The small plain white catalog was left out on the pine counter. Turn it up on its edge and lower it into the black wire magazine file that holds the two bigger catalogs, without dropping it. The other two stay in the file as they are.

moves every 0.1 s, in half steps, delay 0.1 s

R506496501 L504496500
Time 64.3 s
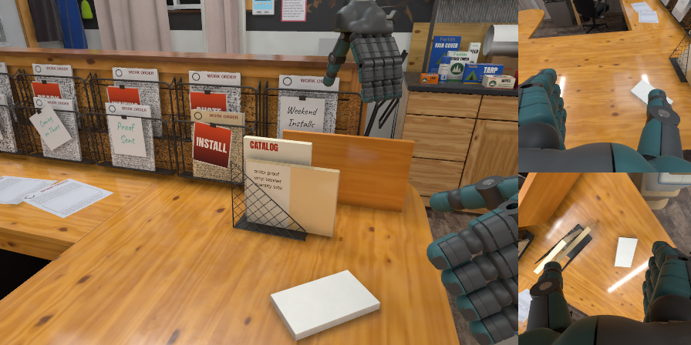C525 R559541462500600500546500411156t500404681i543593684m514593684r486593684l457593684e623434499 L558558329421557525534504594156t500597680i543407683m514407683r486407683l457407683e675569331

R506490501 L504492500
R506476501e494478485 L504478500e494478499
R506464501e492462483 L504466498e496462498
R508462501e492458481 L504462498e496458498
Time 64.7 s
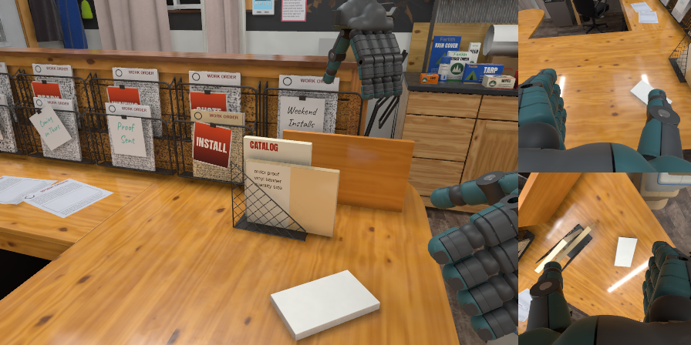C525 R559538462500600500546500411156t500404681i543593684m514593684r486593684l457593684e623433499 L558555329422557525534504594156t500597680i543407683m514407683r486407683l457407683e675568331

R508476501e492472481 L504478500e496474498
hold
hold
hold
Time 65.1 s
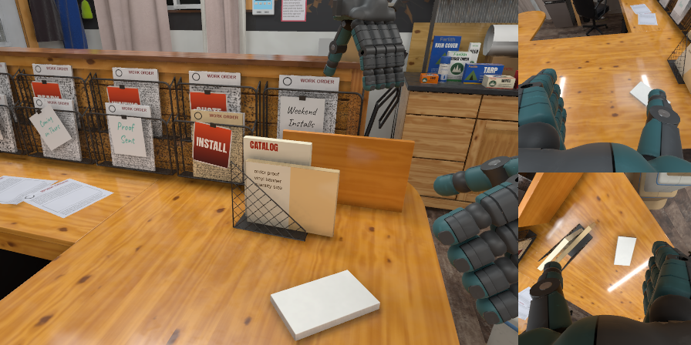C525 R559534462500600500546500411156t500404681i543593684m514593684r486593684l457593684e623427498 L558552329422557525534504594156t500597680i543407683m514407683r486407683l457407683e675563331

R506496501
hold
R508500497496502500500
R503508494486504501500
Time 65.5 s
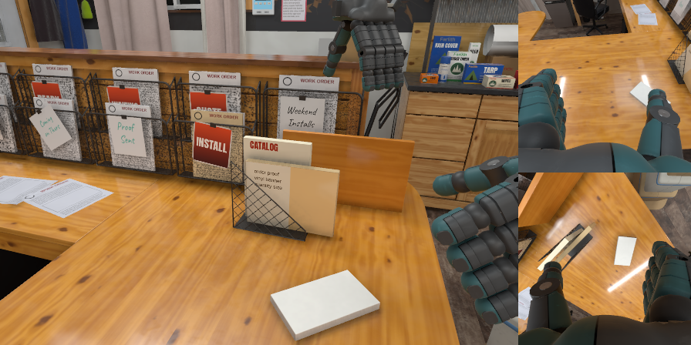C525 R559534462500600500546500411156t500404681i543593684m514593684r486593684l457593684e623427498 L558552329422557525534504594156t500597680i543407683m514407683r486407683l457407683e675563331

R499518488476506501500
R496526482466508502500
R494530477456512501500
R491530471448518501500
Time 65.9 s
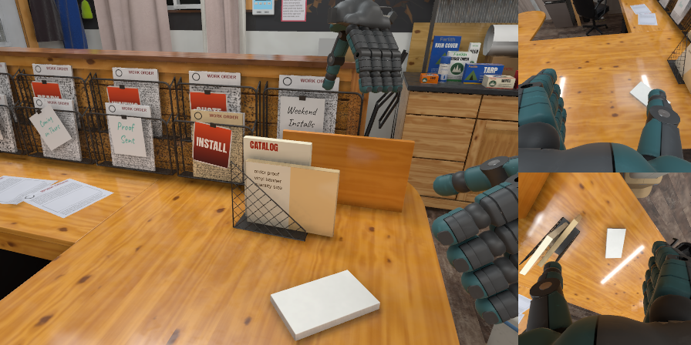C525 R558539458499599484542486411156t500404681i543593684m514593684r486593684l457593684e622435508 L558552329422557525534504594156t500597680i543407683m514407683r486407683l457407683e675563332

R489526469446518502500
R491518471452518503500
R493512475458518502500e513608565
R496512466454520503500e517628563
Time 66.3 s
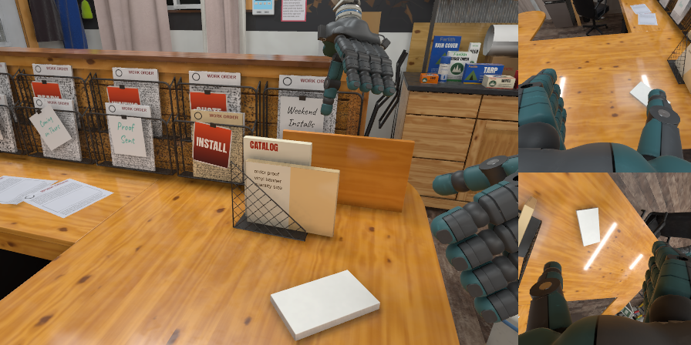C525 R553546451494586449531453418156t500404681i543593684m514593684r486593684l457593684e623455524 L557551329422557525534504594156t500597680i543407683m514407683r486407683l457407683e675563331

R495514456448524501500e522642554
R497516450446528500500
R495514448446530500500
R489510453445532498500 L504496498
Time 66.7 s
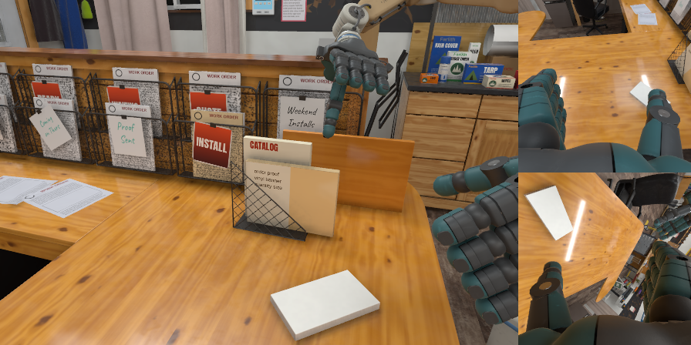C525 R549550440481558421516423439156t500404681i543593684m514593684r486593684l457593684e628482535 L558552329422557525534504594156t500597680i543407683m514407683r486407683l457407683e675563331

R486508459445534496500
R482508466447536496500
R479508472449536493500
R478512480453536489500
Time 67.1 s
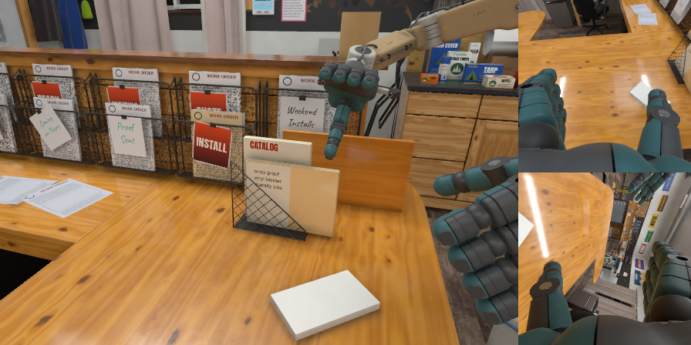C525 R544553431460526412501404471156t500404681i543593684m514593684r486593684l457593684e637515537 L558552329422557525534504594156t500597680i543407683m514407683r486407683l457407683e675563331

R476518486452538487500
R477524490454540485500
R477530492456540481500
R481538494457540478500
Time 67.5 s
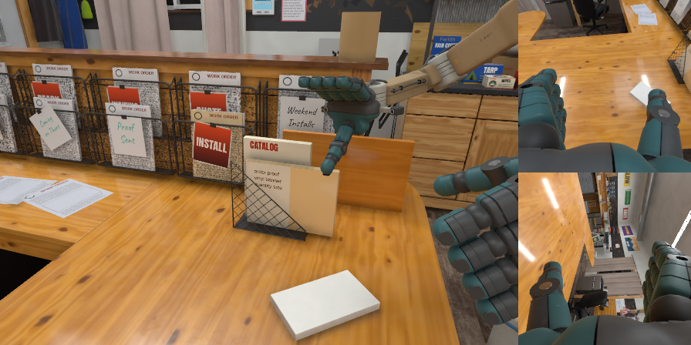C525 R538558429438502422487401508156t500404681i543593684m514593684r486593684l457593684e648543526 L558552329422557525534504594156t500597680i543407683m514407683r486407683l457407683e675563331

R483546496461540476500
R488558497463538472500
R492570497464538468500t500501500i500499500m500499500r500499500l500499500
R500584496466536463500t500502501
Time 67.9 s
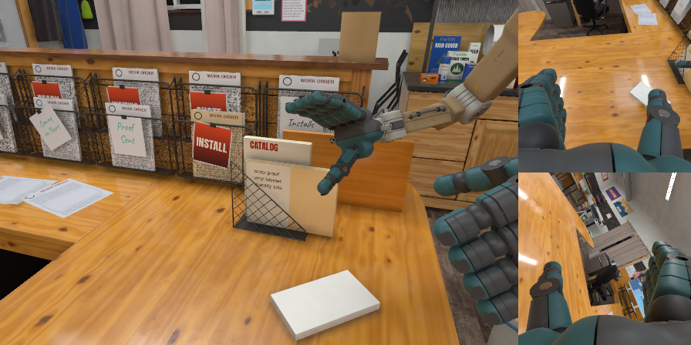C525 R533570427417496444476412542156t500404681i543593684m514593684r486593684l457593684e659564507 L558552329422557525534504594156t500597680i543407683m514407683r486407683l457407683e675563331

R508594495470534459500t500500499
R515606492473532455500t500502500
R525614485477528452500t500507503i500497501m500497501r500497501l500497501
R532616483481524452500t500502500i500497500m500497500r500497500l500497500
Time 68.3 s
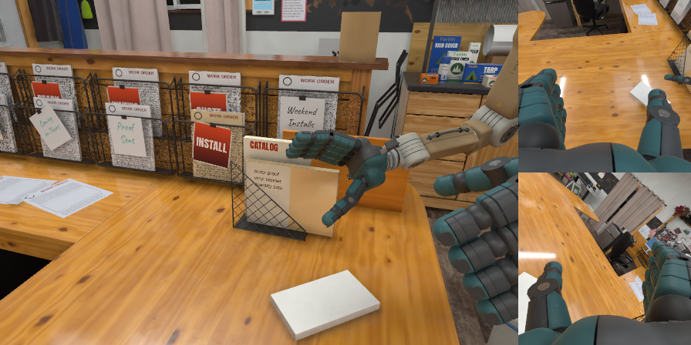C525 R534588426407511464467431565156t500405681i543592684m514592684r486592684l457592684e670575487 L558552329422557525534504594156t500597680i543407683m514407683r486407683l457407683e675563331

R540614480485520449500t500503501i500499500m500499500r500499500l500499500
R550612479487514449500t500497498i500501499m500501499r500501499l500501499
R556606480489510453500t500502498i500496499m500496499r500496499l500496499
R559598484491508455500t500502499
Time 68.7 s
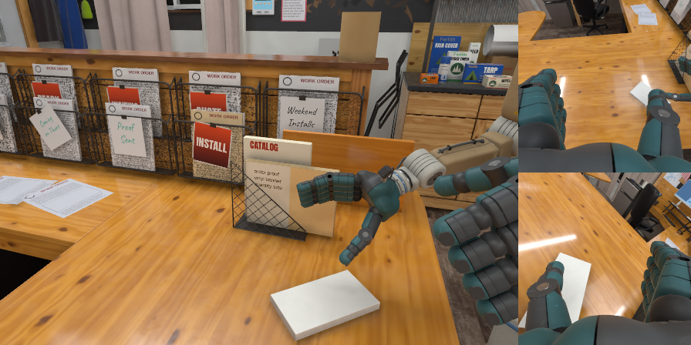C525 R544618421414544475456458579156t500408681i543590684m514590684r486590684l457590684e676578473 L558552329422557525534504594156t500597680i543407683m514407683r486407683l457407683e675563332

R555582484494506460500t500503499i500495500m500495500r500495500l500495500
R551566485496502466500t500502500i500499500m500499500r500499500l500499500
R545552487497500472500t500507502i500497501m500497501r500497501l500497501
R537538490498500478500t500502500i500499500m500499500r500499500l500499500
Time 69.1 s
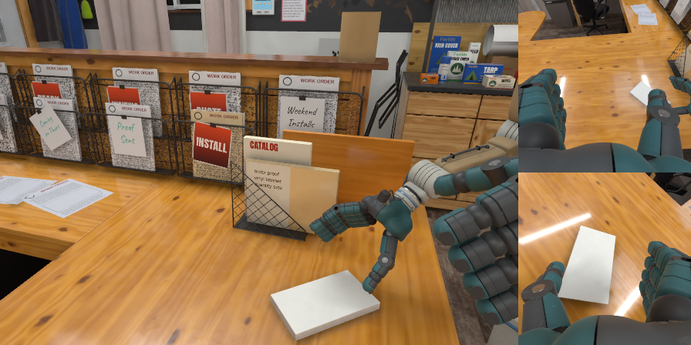C525 R555636418428565476450475583148t500411681i543585683m514585683r486585683l457585683e678579468 L558552329422557525534504594156t500597680i543407683m514407683r486407683l457407683e674563332

R527526493498500484500t500503501i500498501m500498501r500498501l500498501
R517512494499500490500t500506502i500497501m500497501r500497501l500497501
R508502497t500498499i500501500m500501500r500501500l500501500
Rt500502500i500499500m500499500r500499500l500499500
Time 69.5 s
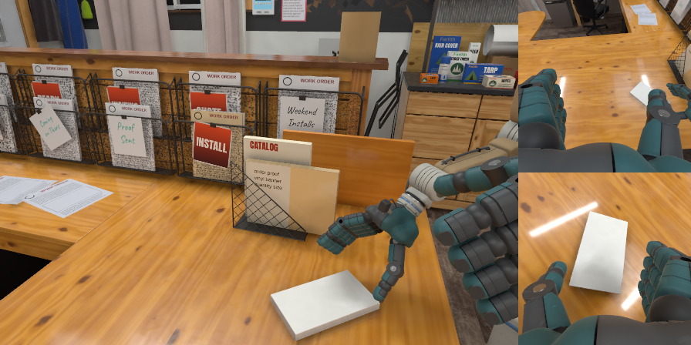C525 R560641417434571475448481583141t500415682i543583684m514583684r486583684l457583684e679579466 L558552329422557525534504594156t500597680i543407683m514407683r486407683l457407683e674563332

Rt500505501i500498500m500498500r500498500l500498500
Rt500508502i500497501m500497501r500497501l500497501
Rt500497498i500502499m500502499r500502499l500502499
Rt500495498
R504492500
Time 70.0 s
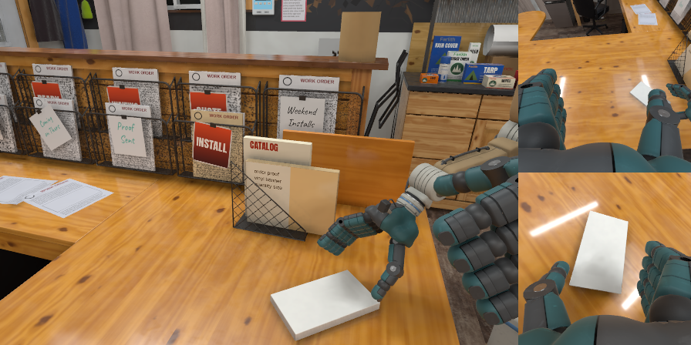C525 R560641417435572475448481583136t500419683i543581685m514581685r486581685l457581685e679579466 L558552329422557525534504594156t500597680i543407683m514407683r486407683l457407683e674563332

hold
hold
hold
hold
R504500498
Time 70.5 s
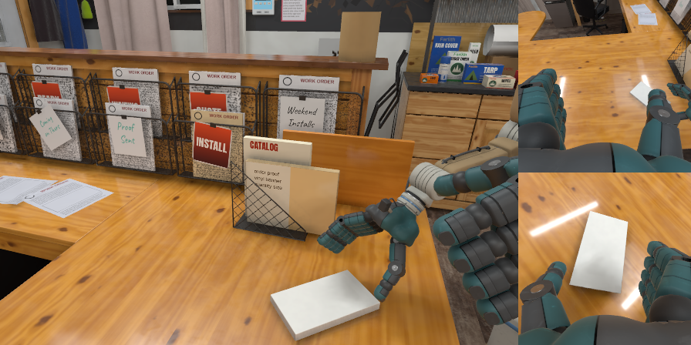C525 R561641417435572475448481583144t500414681i543584683m514584683r486584683l457584683e679579466 L558552329422557525534504594156t500597680i543407683m514407683r486407683l457407683e674563332

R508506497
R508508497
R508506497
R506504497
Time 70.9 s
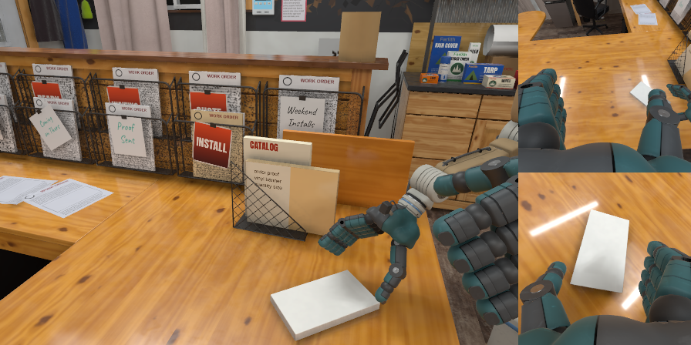C525 R561642417435572475448481583145t500414681i543584683m514584683r486584683l457584683e679579466 L558552329422557525534504594156t500597680i543407683m514407683r486407683l457407683e674563332

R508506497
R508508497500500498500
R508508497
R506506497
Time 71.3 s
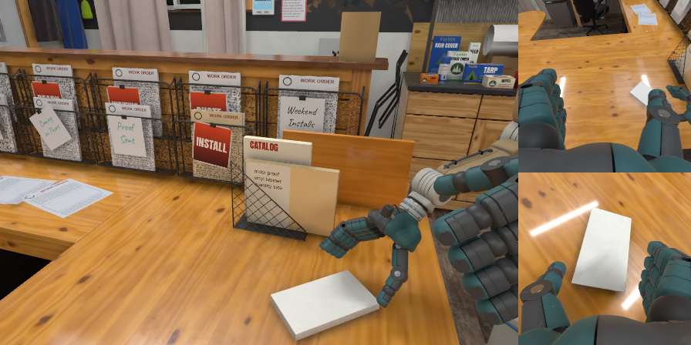C525 R562644416435572475448481583145t500414681i543584683m514584683r486584683l457584683e680579465 L558552329422557525534504594156t500597680i543407683m514407683r486407683l457407683e674563332

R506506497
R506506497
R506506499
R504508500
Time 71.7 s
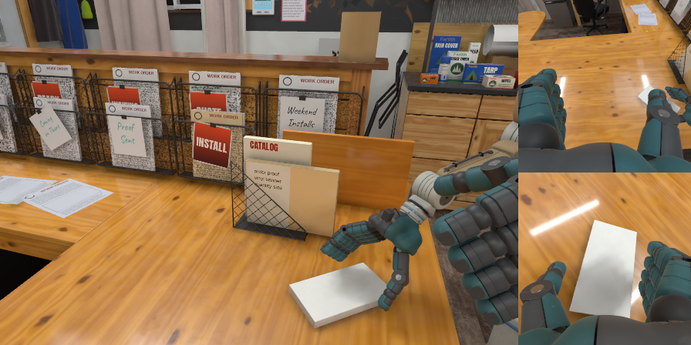C525 R563646416435572475448482583145t500414681i543584683m514584683r486584683l457584683e680579464 L558552329422557525534504594156t500597680i543407683m514407683r486407683l457407683e674563332

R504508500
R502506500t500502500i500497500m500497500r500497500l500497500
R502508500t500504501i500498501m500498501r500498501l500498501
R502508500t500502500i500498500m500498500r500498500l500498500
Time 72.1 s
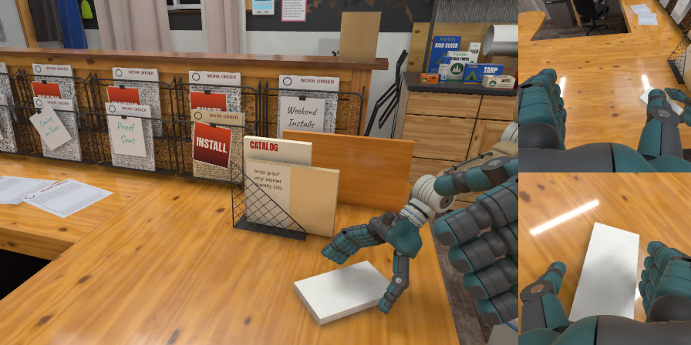C525 R563649415435572475448482583144t500414681i543584683m514584683r486584683l457584683e680579464 L558552329422557525534504594156t500597680i543407683m514407683r486407683l457407683e674563332

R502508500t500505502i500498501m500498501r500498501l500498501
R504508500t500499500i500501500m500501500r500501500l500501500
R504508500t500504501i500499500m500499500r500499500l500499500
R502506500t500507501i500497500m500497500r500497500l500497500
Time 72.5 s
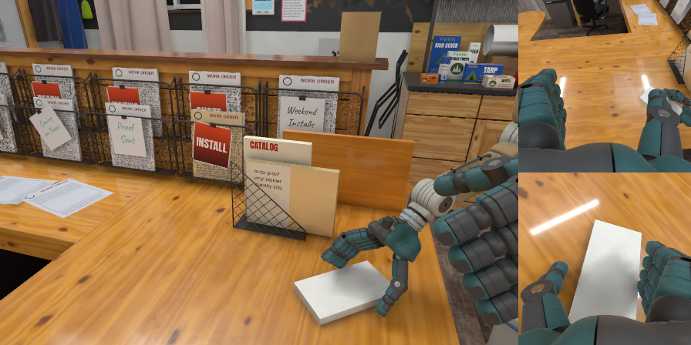C525 R563651415435572475448482583139t500417681i543582684m514582684r486582684l457582684e679579464 L558552329422557525534504594156t500597680i543407683m514407683r486407683l457407683e674563332

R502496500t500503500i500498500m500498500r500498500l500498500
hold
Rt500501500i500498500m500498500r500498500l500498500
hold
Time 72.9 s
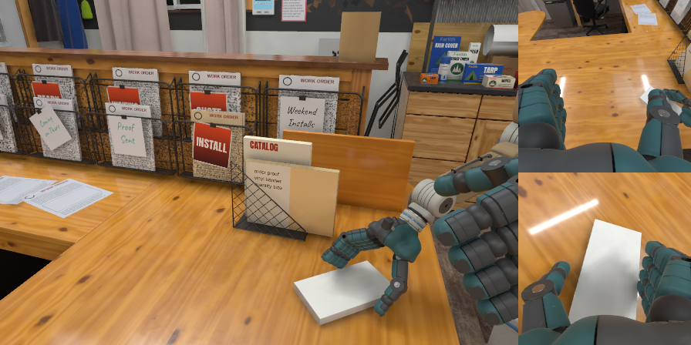C525 R563651415435572476448481583134t500421682i543581684m514581684r486581684l457581684e679579464 L558552329422557525534504594156t500597680i543407683m514407683r486407683l457407683e674563332

R504496500t500502500
Rt500503501i500498501m500498501r500498501l500498501
R504492500t500492499i500504500m500504500r500504500l500505500
R506476501
R515462506l500506499
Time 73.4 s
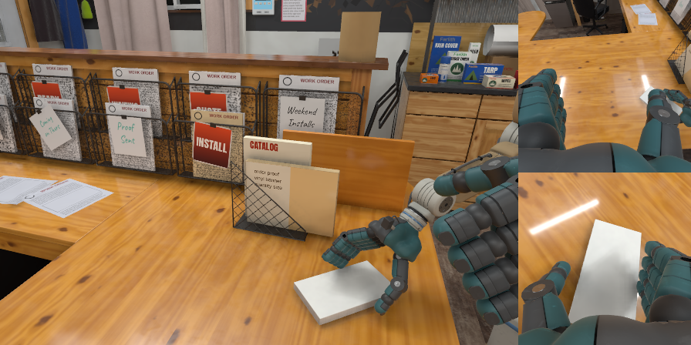C525 R564651415435572476448481583136t500419682i543581684m514581684r486581684l457581684e679579464 L558552329422557525534504594156t500597680i543407683m514407683r486407683l457407683e674563332

R532456517l500502500
R547462525
R556478532498502500500
R556492532t500499499
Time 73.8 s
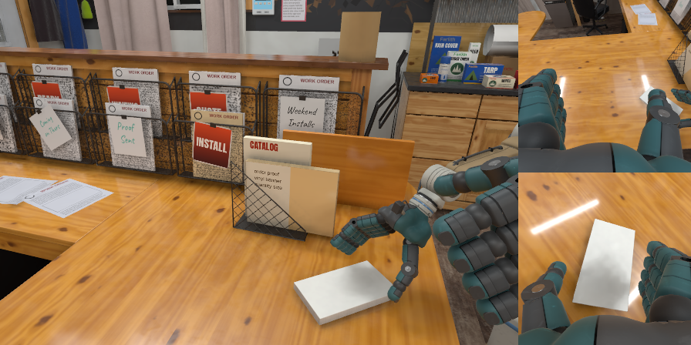C525 R571643420435572476448482584144t500414681i543584684m514584684r486584684l457584684e688577466 L558551329422557525534504594156t500597680i543407683m514407683r486407683l457407683e675563332

R545502527500502502500
R530504517500502502500
R515502506
hold
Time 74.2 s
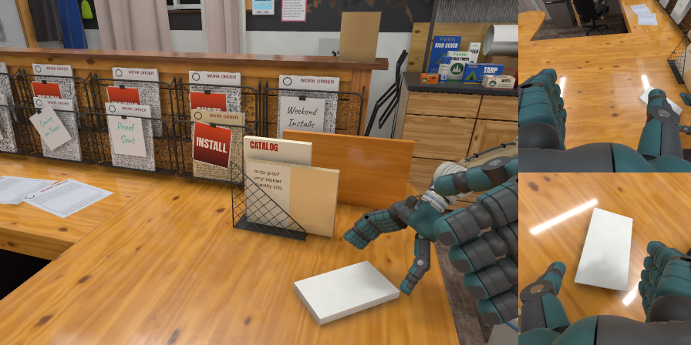C525 R579643425434572476450482584144t500413680i543584684m514584684r486584684l457584684e698575468 L558552329422557525534504594156t500597680i543407683m514407683r486407683l457407683e674563331

R502498500
hold
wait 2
R502500500
R502504500
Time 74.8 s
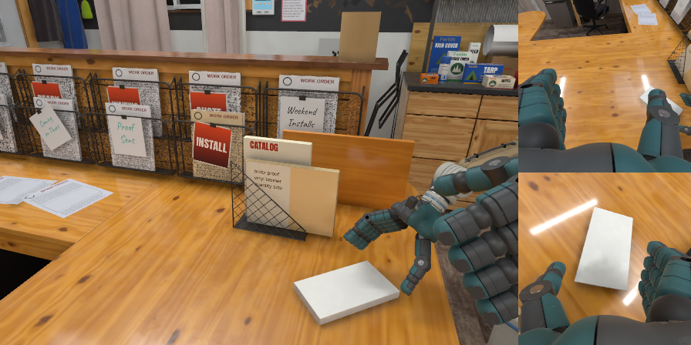C525 R579644425434572476450482584145t500413680i543584684m514584684r486584684l457584684e698575468 L558552329422557525534504594156t500597680i543407683m514407683r486407683l457407683e674563332

R502508500
R502508500
R502508500500502498500
R500508500
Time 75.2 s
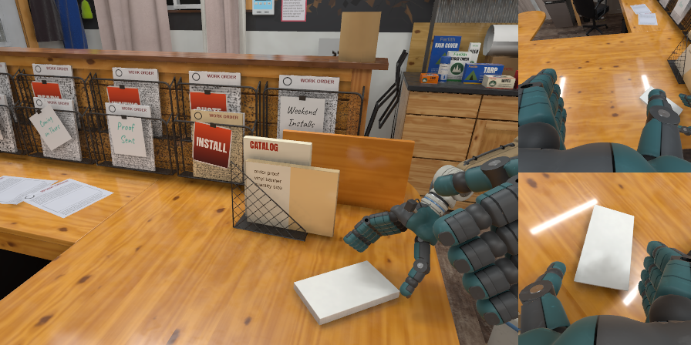C525 R579646425434572476450482584145t500413680i543584684m514584684r486584684l457584684e697575468 L558552329422557525534504594156t500597680i543407683m514407683r486407683l457407683e674563332

R502508500
R502508500
R502508500
R502508500t500501500i500499500m500499500r500499500l500499500
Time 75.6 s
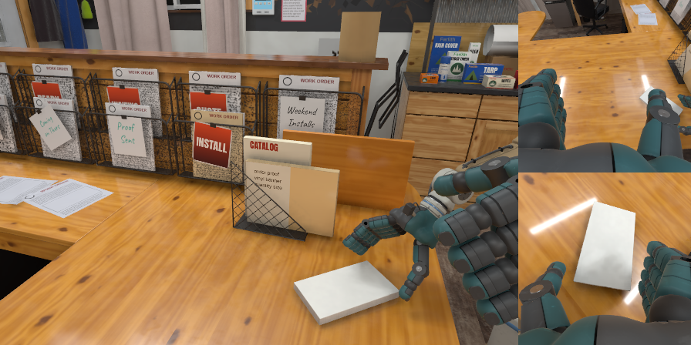C525 R579648425435572477450482585145t500413680i543584684m514584684r486584684l457584684e696575468 L558552329422557525534504594156t500597680i543407683m514407683r486407683l457407683e674563332

R502508502t500503501
R502508502t500501500i500500499m500500499r500500499l500500499
R502506500t500503501i500499500m500499500r500499500l500499500
R504506500t500509502i500497501m500497501r500497501l500497501
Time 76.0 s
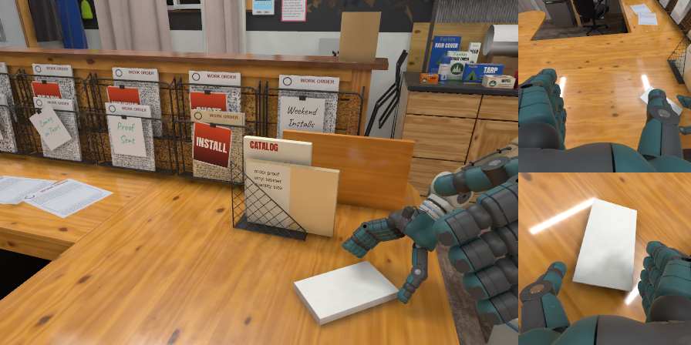C525 R579651425435572477450482585143t500414681i543583683m514583683r486583683l457583683e695575468 L558552329422557525534504594156t500597680i543407683m514407683r486407683l457407683e674563332

R504508500t500501500i500499500m500499500r500499500l500499500
R502508500t500504501i500498500m500498500r500498500l500498500
R500506500t500497499i500500499m500500499r500500499l500500499
R502504500
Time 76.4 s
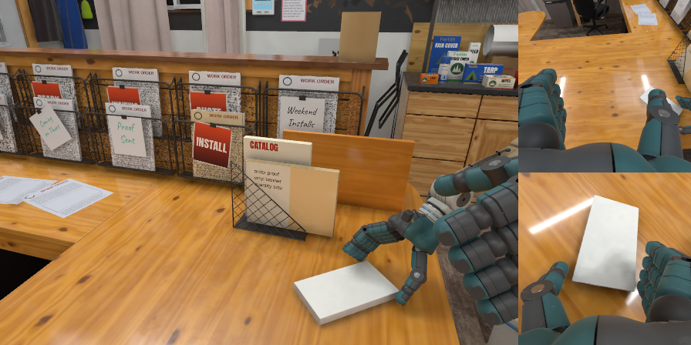C525 R579653425435572477450482585137t500418681i543581684m514581684r486581684l457581684e695576468 L558552329422557525534504594156t500597680i543407683m514407683r486407683l457407683e674563332

R502504500i500501500m500501500r500501500l500501500
R502506500
hold
hold
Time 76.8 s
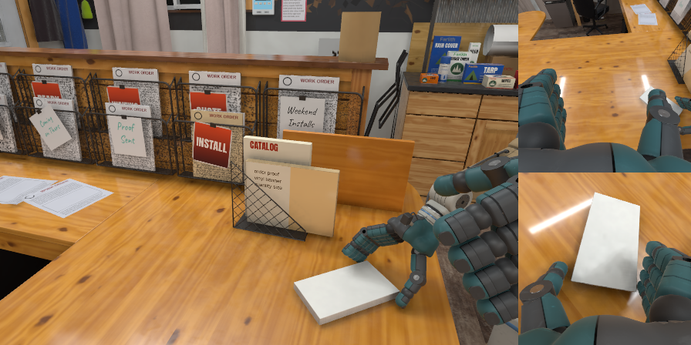C525 R579655425435572477450482585140t500416681i543582683m514582683r486582683l457582683e694576468 L558552329422557525534504594156t500597680i543407683m514407683r486407683l457407683e674563332

hold
R504498500
R504502500
R502506500
R502496500
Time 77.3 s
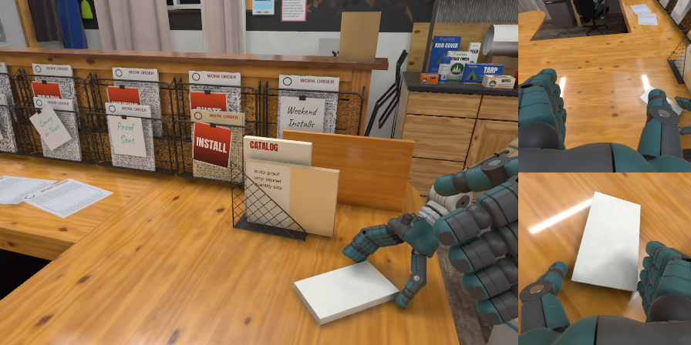C525 R579655425435572477450483585140t500416681i543582684m514582684r486582684l457582684e694576468 L558552329422557525534504594156t500597680i543407683m514407683r486407683l457407683e674563332

hold
hold
hold
hold
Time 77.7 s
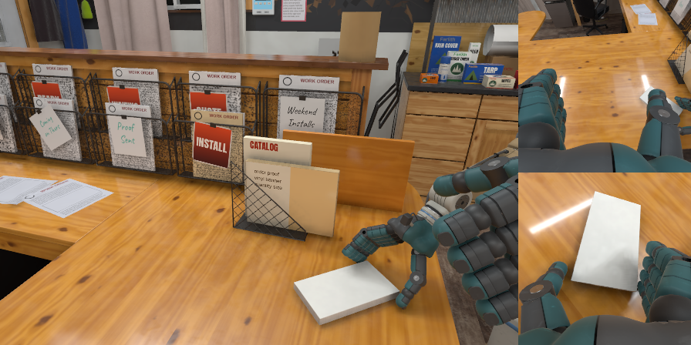C525 R579655425435572477450483585140t500416681i543582684m514582684r486582684l457582684e694576468 L558552329422557525534504594156t500597680i543407683m514407683r486407683l457407683e674563332

hold
Rt500501500i500498500m500498500r500498500l500498500
Rt500507500i500493500m500493500r500493500l500493500
R502498500t500511500i500488500m500488500r500488500l500488500
Rt500511500i500488500m500488500r500488500l500488500
Rt500511500i500488500m500488500r500488500l500501500
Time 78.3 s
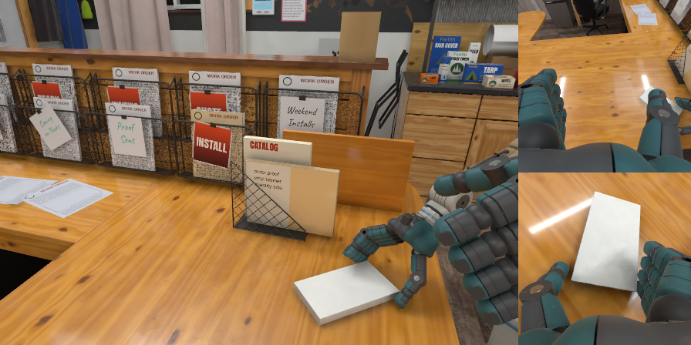C525 R579655425435572477450482585130t500420681i543576684m514576684r486576684l457576684e694576468 L558552329422557525534504594156t500597680i543407683m514407683r486407683l457407683e674563332

Rt500506500i500495500m500495500r500495500l500504500
Rt500498500i500495500m500495500r500495500
hold
R502496500500500500500
Ri500495500m500495500r500495500
Ri500495500m500495500r500495500
hold
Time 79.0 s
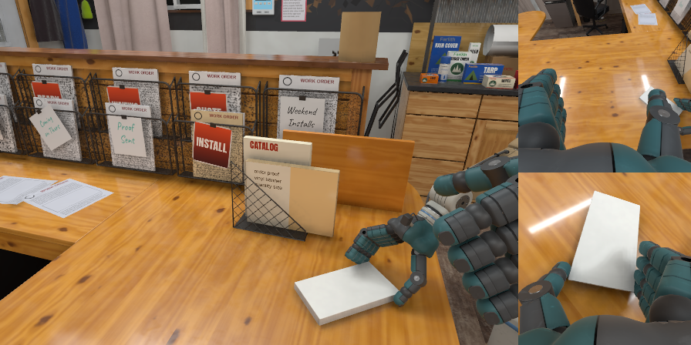C525 R579655425435572477450482585119t500424680i543569683m514569683r486569683l457569683e694576468 L558552329422557525534504594156t500597680i543407683m514407683r486407683l457407683e674563332

Rt500502500i500499500m500499500r500499500l500499500
Rt500509501i500496500m500496500r500496500l500496500
Rt500516502i500493501m500493501r500493501l500493501
Rt500520502i500492501m500492501r500492501l500492501
hold
R502498500t500519502i500491501m500491501r500491501l500491501
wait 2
R502486500499500506500
R502470500495500513500
R498448498494500519500
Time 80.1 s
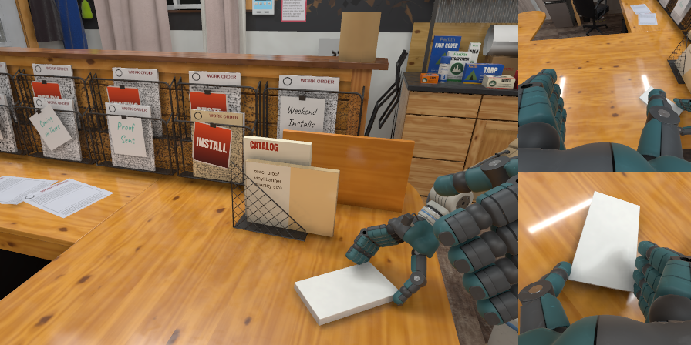C525 R579655425434571477450481585117t500425680i543568684m514568684r486568684l457568684e695576467 L558552329422557525534504594156t500597680i543407683m514407683r486407683l457407683e674563332

R492428497494498521500
R479412494499494510500
R467410491504490496500
R456418487508490483500
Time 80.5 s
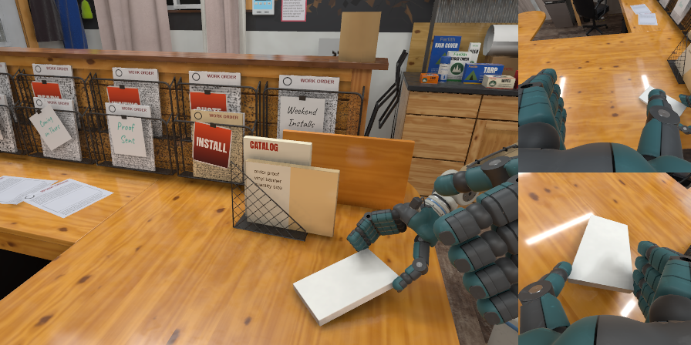C525 R577644425427563474452478585116t500425680i543568684m514567684r486567684l457568684e699574468 L558551329422557525534504594156t500597680i543407683m514407683r486407683l457407683e674563332

R456436485513488474500
R456442481519488474500
R460442480524488477500
R466442483529490485500
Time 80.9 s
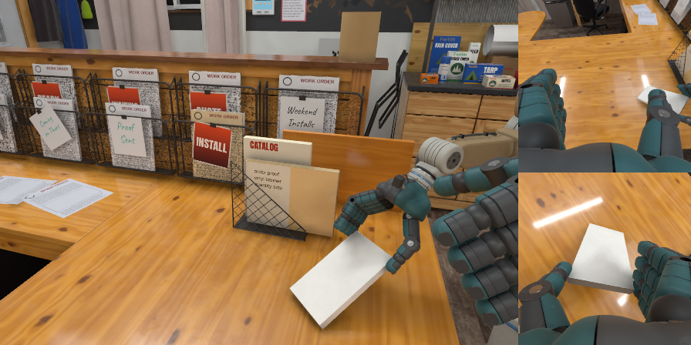C525 R567627422440576475441479578117t500425680i543568684m514567684r486567684l457568684e683578472 L557552329422557525534504594156t500597680i543407683m514407683r486407683l457407683e674563331

R471440489533490492500
R476442499536490496500
R481444510538492496500
R488450521538492496500
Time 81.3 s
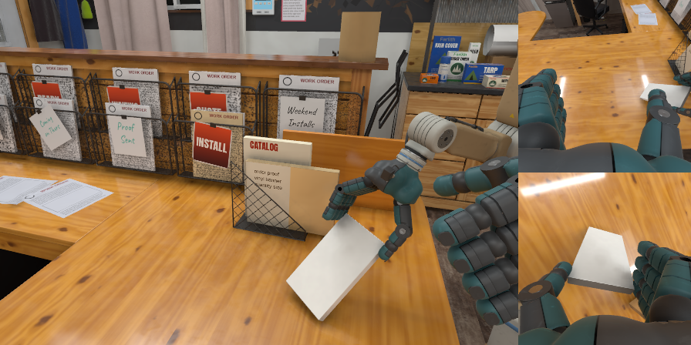C525 R560616420448585489433468567117t500425680i543568684m514567684r486567684l457568684e666579464 L558552329422557525533504594156t500597680i543407683m514407683r486407683l457407683e675563332

R491452531536492496500
R496456539536492496500
R499458546538490498500
R503464552538490496500
